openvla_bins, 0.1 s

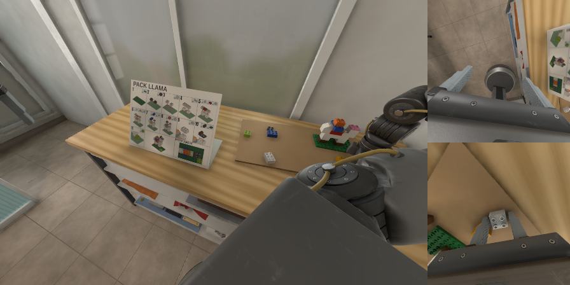R 530 106 564, 0 73 68, -70 49 -53, 42. L -484 -29 305, 0 73 68, 78 -43 46, 110. Base. Head -39 43. Camera 489, 0 -73 -68

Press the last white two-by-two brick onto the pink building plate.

128 128 128 128 128 128 4 128 128 128 128 128 128 255 128 128 128 128 128
